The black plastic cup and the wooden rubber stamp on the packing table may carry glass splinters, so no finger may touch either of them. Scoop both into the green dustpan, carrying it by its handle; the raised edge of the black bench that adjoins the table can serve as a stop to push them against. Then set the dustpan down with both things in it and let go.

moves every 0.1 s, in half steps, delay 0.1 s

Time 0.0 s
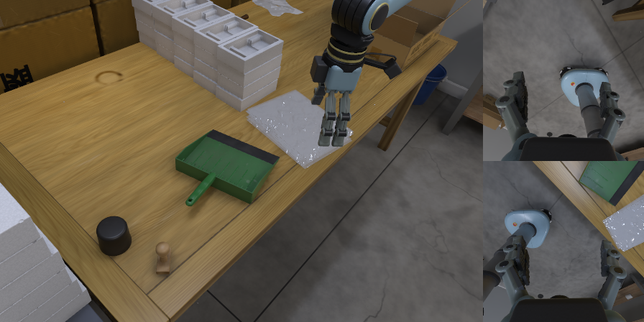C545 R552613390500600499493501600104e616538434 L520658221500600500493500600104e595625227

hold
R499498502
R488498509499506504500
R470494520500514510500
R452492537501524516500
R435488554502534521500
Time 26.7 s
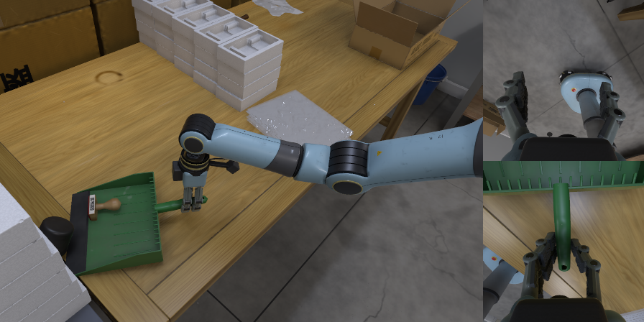C545 R486686391492600498477500597022e569630378 L520683221500600500493500600104e595651227

R472498487
R462498487499496502500
R452498487499492504500
R450498487500490507500
R458498489497490510500
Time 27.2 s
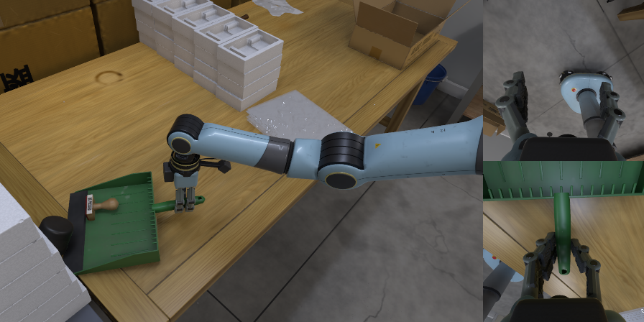C545 R481686391495600499476500597022e562623375 L520683221500600500493500600104e595651227

R478500499497492508500
R497498510 L502498504
R503496510499498504500 L502496507
R502498504500500503500
L500500500
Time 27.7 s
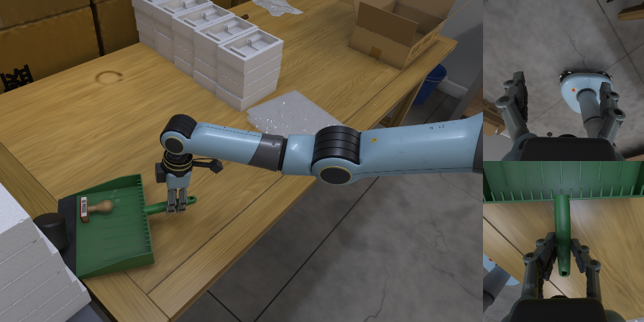C545 R477687390491600497470501596022e558618374 L520683222500600500494500600104e595651227

R498498499
R498498499500500503500
R498498499
hold
hold
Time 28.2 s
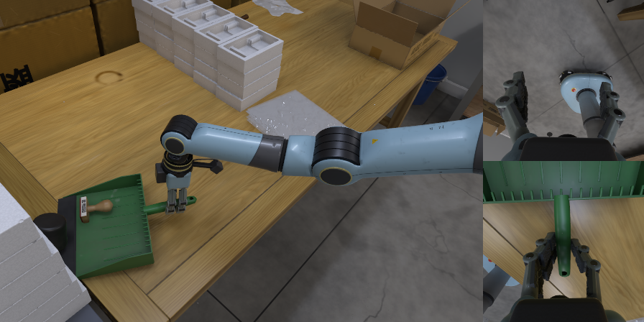C545 R477687390491600497471500596022e559619374 L520683222500600500493500600104e595651227

hold
hold
R498496499
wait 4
R497496500 L503504500
Re502518504 L503514500e500516500
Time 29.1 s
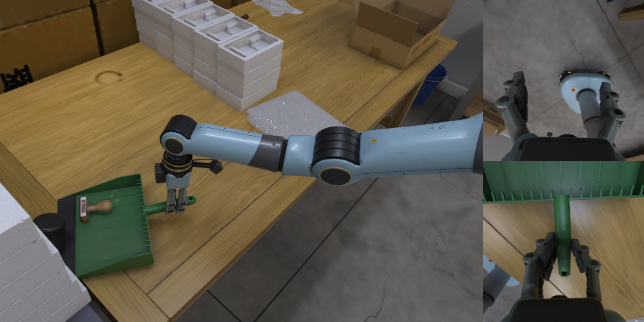C545 R476686390491600497471500596022e559618374 L520683221500600500493500600104e595651227

R498494499e505536506 L501524498e500528500
Re507550508 L500530500e499536502
R500496500e502528504 L500532500e502524501
Re501538506 L502534501e500534500
R501502498e504552508 L503534500e497544500
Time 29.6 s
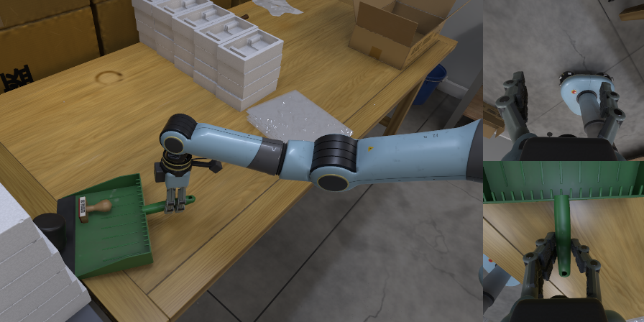C545 R476686390490599497471500596022e559624375 L520691221500600500493500600104e595656227

Re500546507 L500522500e493540500
R502500501e496528505 L500514500e496528499
R502498501e496508502 Le497512500
Re496498499 L500500500
hold
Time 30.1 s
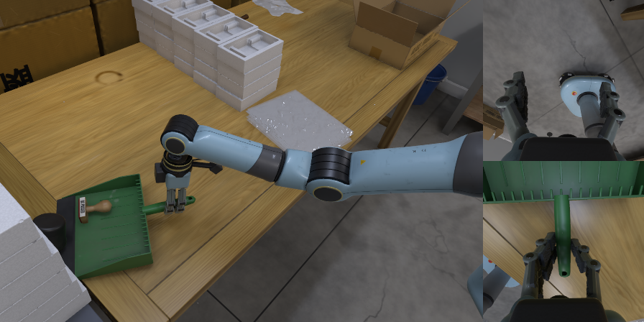C545 R476686390490599497471500596022e560634376 L520695221500600500493500600104e595664227

hold
hold
R496500502501498498500
R489502504501496498500
R481502506501496498500
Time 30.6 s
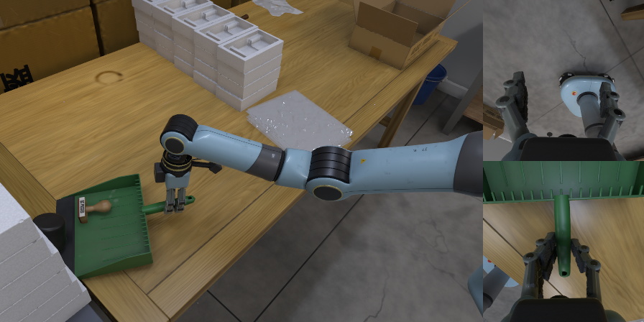C545 R475686390490599497470500595022e559633376 L520695222500600500493500600104e595664227

R476502505501496498500
R476500505501494498500
R479502504500494500500
hold
R497498500
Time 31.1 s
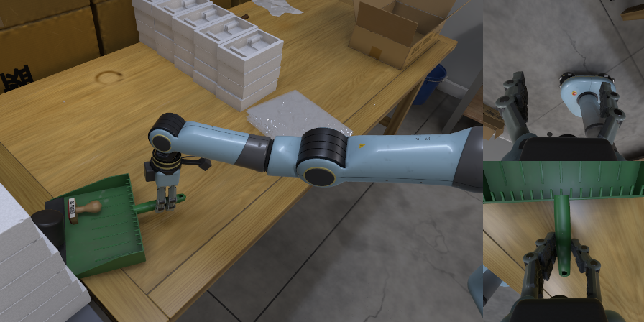C545 R470687392490599496466500594022e552620374 L520696221500600500493500600104e595664227

hold
R500498500500500500500
hold
R502500501499500502500
R504504505497500508500
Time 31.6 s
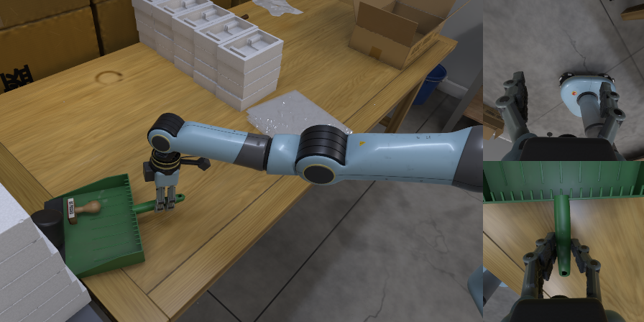C545 R469688392490599496465500594022e551618374 L520696221500600500493500600104e595664227

R508508509495500514500
R510510510494500518500
R513512510494500518500
R511514508494500518500
R511514508495500516500
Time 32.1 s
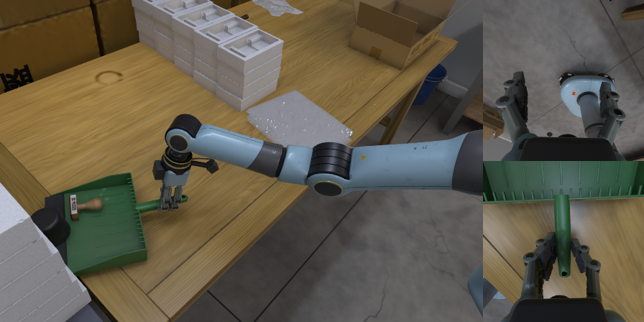C545 R471690393478597492465500594022e560633379 L520696221500600500493500600104e595664227

R512514507495500516500
R512512507496500512500
R514508505497500508500
R514506505
R511504506
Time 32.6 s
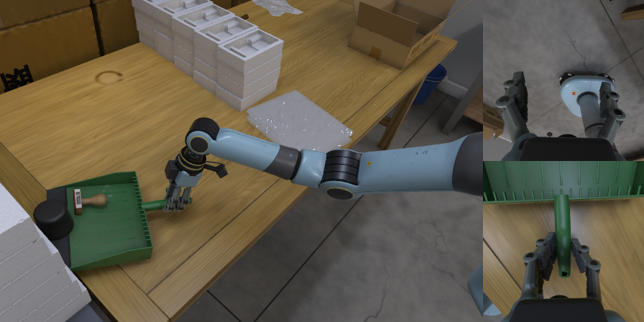C545 R474692395466593488465500594022e571642385 L520696221500600500493500600104e595664227

hold
hold
hold
R508506503501498496500
R512506507502494494500
R520508513501486496500
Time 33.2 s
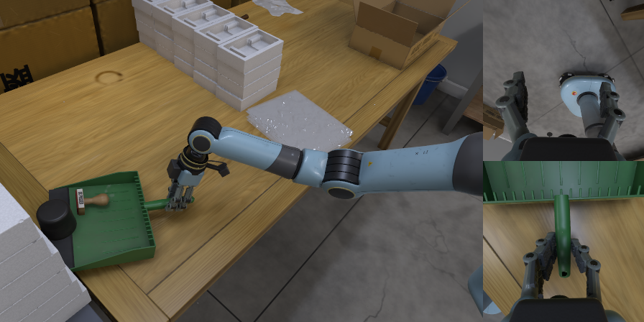C545 R476691396467594487464500593022e572643386 L520696221500600500493500600104e595664227

R525510516500480497500
R530510517500476497500
R529510514500474497500
R524510511501472498500
R518508506501470498500
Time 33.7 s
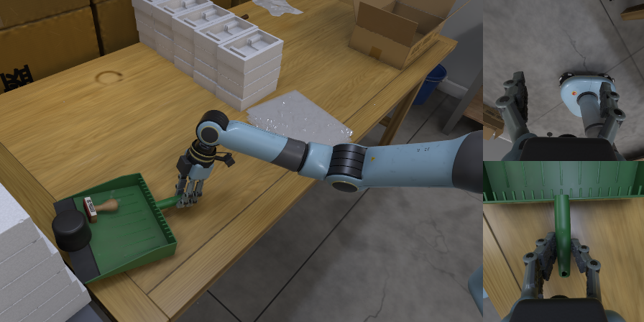C545 R481692399470593481446500584022e575643391 L520696221500600500493500600104e595664227

R513508502500470497500
R510508500500472497500
R506508495501476498500
R505506494501480498500
hold
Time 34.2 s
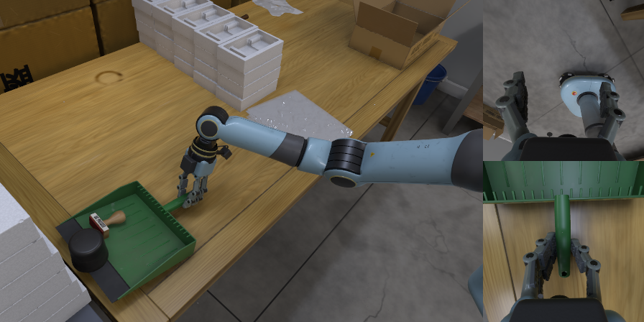C545 R483692399475593473427500569022e574640392 L520696221500600500493500600104e595664227

hold
R503506500501498498500
hold
R500508497
R484510488501496498500
R466512475501494498500
R455510459
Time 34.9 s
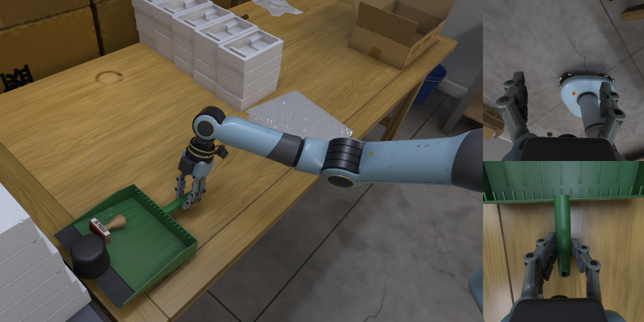C545 R481692398476593473424500565022e572639391 L520695222500600500493500600104e595664227

R455510449
R458508449
R465508456
R480506473
hold
